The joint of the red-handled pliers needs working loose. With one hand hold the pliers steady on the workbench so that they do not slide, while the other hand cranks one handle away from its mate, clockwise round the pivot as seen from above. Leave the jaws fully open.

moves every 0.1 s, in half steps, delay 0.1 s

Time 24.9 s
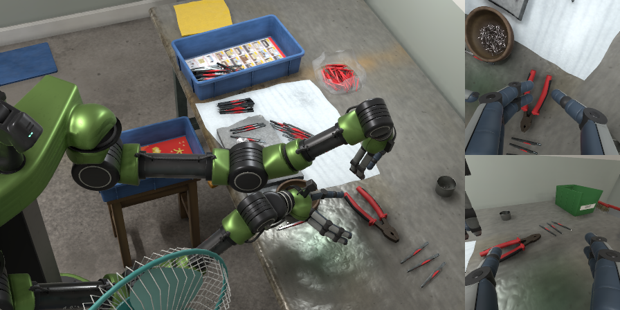C547 R563848524594535494497491400126t500425646i512574647m488574647e440871483 L584851566483599500574513566028t500522646i512478647m488478647e504835553

hold
L497502498
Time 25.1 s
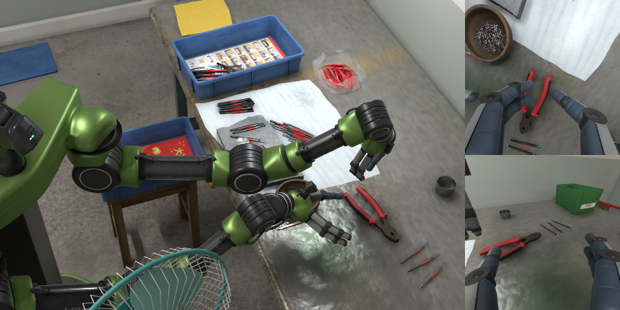C547 R563849524594535494497491400126t500425646i512574647m488574647e440871483 L584851566483599500574513566028t500522646i512478647m488478647e504836553

hold
hold
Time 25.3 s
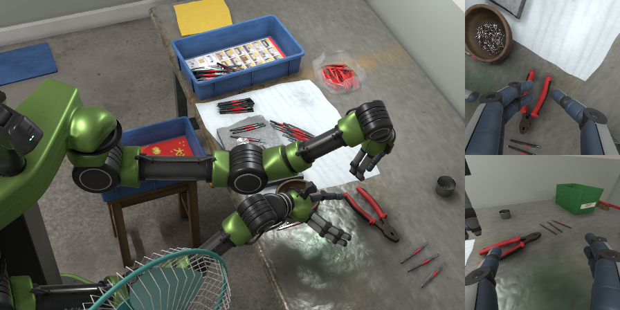C547 R563849524594535494497491400126t500425646i512574647m488574647e440871483 L584852566483599500574513566028t500522646i512478647m488478647e504836553

hold
hold
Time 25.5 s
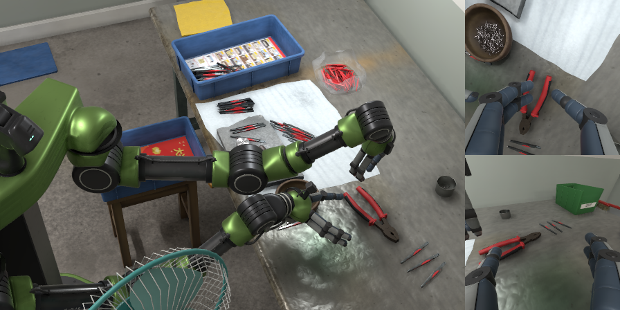C547 R563849524594535494497491400126t500425646i512574647m488574647e440871483 L584852565483599500574513566028t500522646i512478647m488478647e504836553

R528512511 L503506499
R558526524 L509516496
R573540533 L512526495
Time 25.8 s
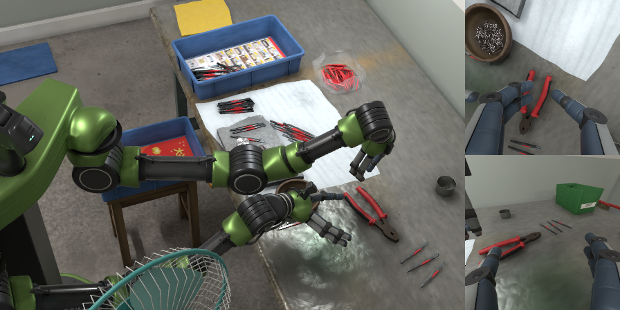C547 R564850524594535494497491400126t500425646i512574647m488574647e440871483 L584852565483599500574513566028t500522646i512478647m488478647e504836553

R568548530 L512532495499502502500
R547552522498500499500 L506534497501502503500
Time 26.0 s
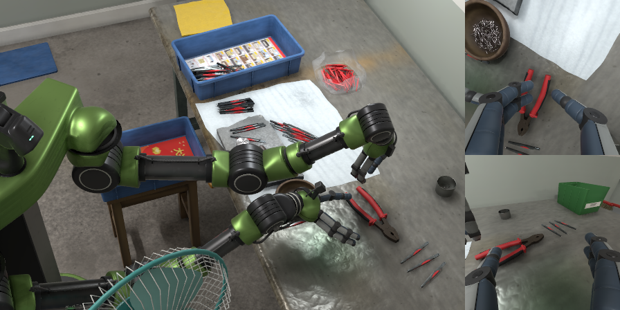C547 R571853527594535494497491400126t500425646i512574647m488574647e443865484 L585854565483599500574513566028t500522646i512478647m488478647e504836553

R532554513 L502534497
R517554507 L499534497
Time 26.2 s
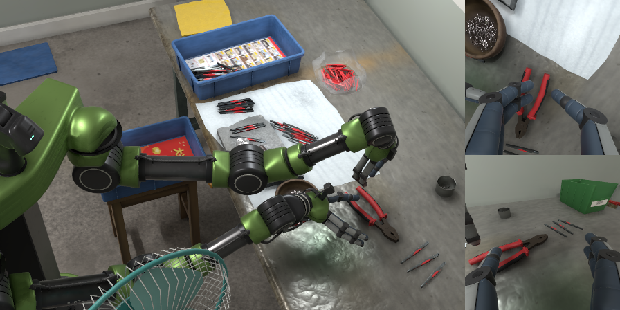C547 R576857529594535494497491400126t500425646i512574647m488574647e445859485 L586857565482598500574514566028t500522646i512478647m488478647e504836553

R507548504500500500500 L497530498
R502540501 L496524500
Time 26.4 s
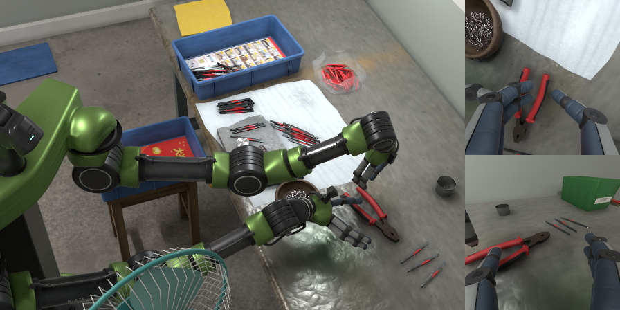C547 R578862530594534494497490401126t500425646i512574647m488574647e445857485 L586860565481598500574514566028t500522646i512478647m488478647e504837552

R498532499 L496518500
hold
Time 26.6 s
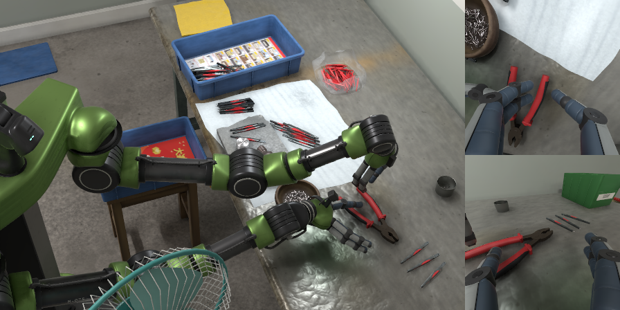C547 R578866530594535494497490401126t500425646i512574647m488574647e445857485 L586863565482598500574514566028t500522646i512478647m488478647e504840552

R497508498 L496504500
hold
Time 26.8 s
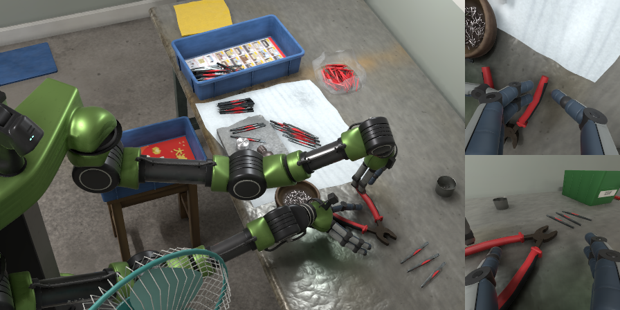C547 R578868530594535494497490401126t500425646i512574647m488574647e445858485 L586864565481598500574514566028t500522646i512478647m488478647e504841552

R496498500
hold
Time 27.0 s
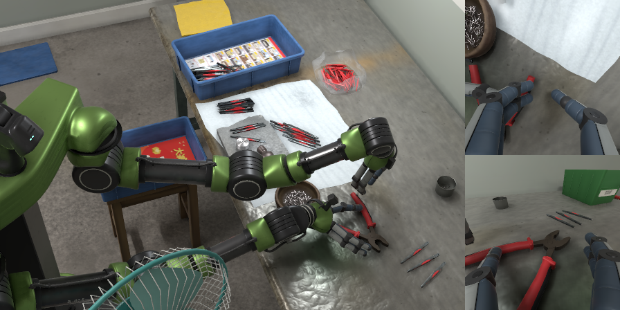C547 R578868530594535494497490401126t500425646i512574647m488574647e445858485 L586864565482598500574514566028t500522646i512478647m488478647e504841552

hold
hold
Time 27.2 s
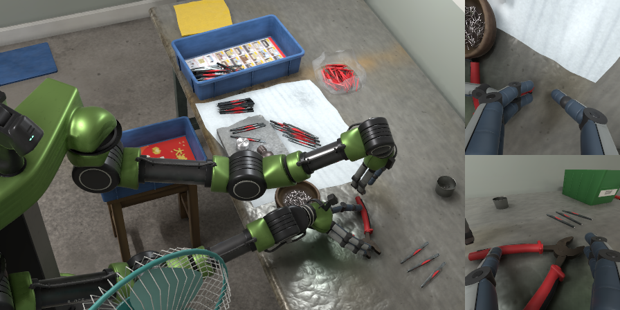C547 R578868530594535494497490401126t500425646i512574647m488574647e445858485 L586864565482598500574514566028t500522646i512478647m488478647e504841552

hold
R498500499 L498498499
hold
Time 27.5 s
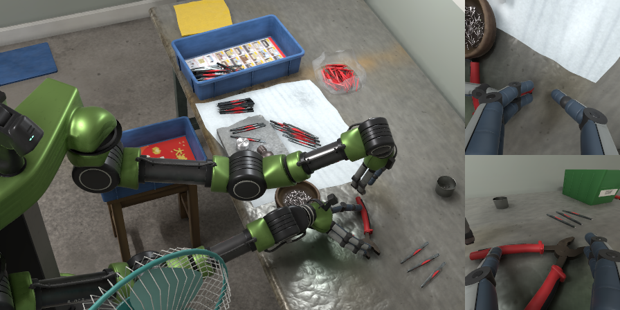C547 R578869530594535494497490401126t500425646i512574647m488574647e445858485 L586864565482598500574514566028t500522646i512478647m488478647e504841552

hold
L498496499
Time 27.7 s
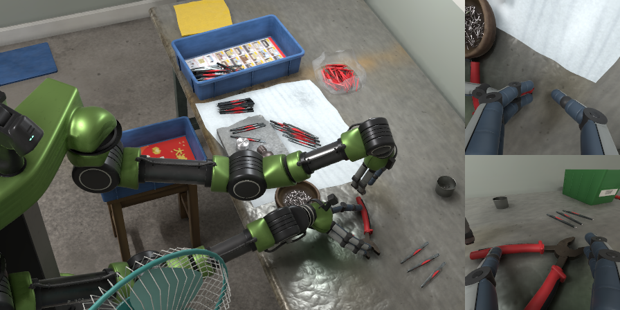C547 R578869530594535494497490401126t500425646i512574647m488574647e445858485 L586864565481598500574514566028t500522646i512478647m488478647e504841552

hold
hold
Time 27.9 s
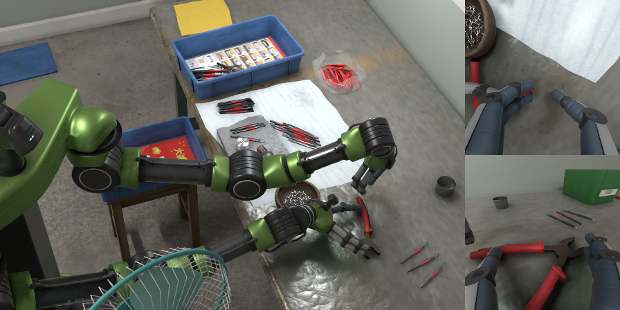C547 R578869530594535494497490400126t500425646i512574647m488574647e445858485 L586864565482598500574514566028t500522646i512478647m488478647e504841552

hold
R492484493499496502500 L496498495500502500500t500504500i500497500m500497500
R487468483497492501500 L496496486500504500500
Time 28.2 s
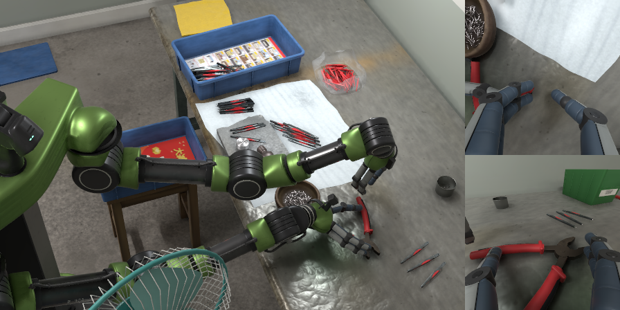C547 R578869530594535494497490400126t500425646i512574647m488574647e445858485 L586864565482598500574514566028t500523646i512478647m488478647e504841552

R472454464497488501500 L495494465498510499500t500503500
R457454446497484501500 L492490440497516498500
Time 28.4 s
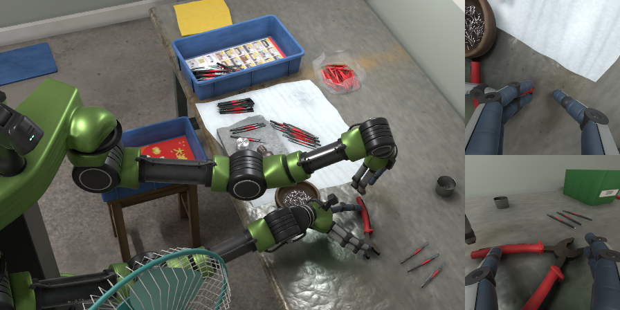C547 R578867530593535496499490401126t500425646i512574647m488574647e445859484 L586864564481598500575514565032t500525646i512476647m488476647e504841552

R447464435499482502500 L490488416494526499500
R446474433499482502500 L488490404492532498500
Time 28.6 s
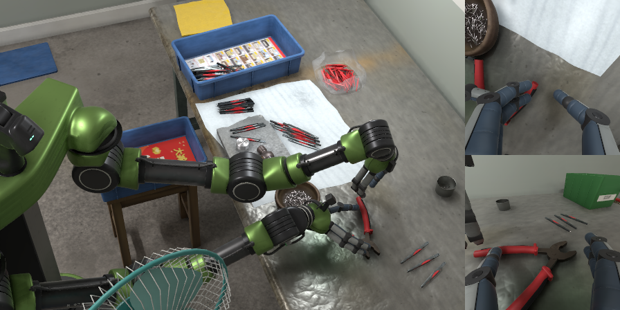C547 R575863526593536499503489401126t500425646i512574647m488574647e444864481 L586864560482598500577514562034t500526646i512475647m488475647e504842550

R456484447497484501500 L489492406491538500500
R469490462497486501500 L489498418489542499500
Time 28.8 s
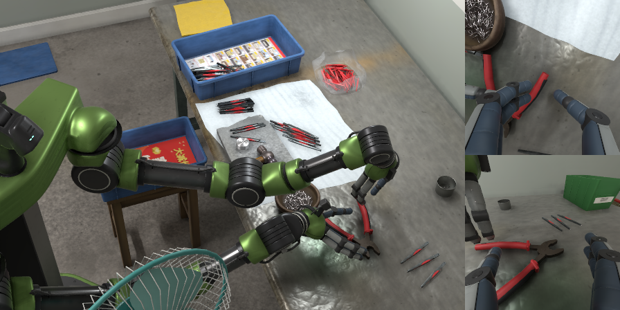C547 R570861519593536505510489401126t500425646i512574647m488574647e442872476 L585863550482598500584515553034t500526646i512475647m488475647e503845545

R481496480 L492506440489544499500
R490498490500494500500 L494516462490540497500
